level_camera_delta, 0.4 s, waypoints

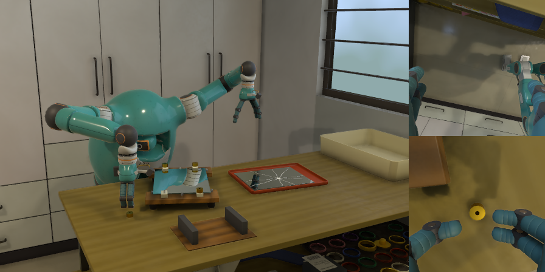R -246 599 1382, 0 100 -1, 2 -1 -100, 34, tips 0 -26 130, 12 25 130, -12 25 131. L 203 469 2120, 0 100 1, -79 0 -61, 126, tips 0 75 145, 12 -74 147, -12 -74 147. Base. Camera 640, 0 26 97, 100 0 0

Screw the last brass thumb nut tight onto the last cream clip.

R501539500500498500501t500500500i500500500m500500500 L500500500 B500500500
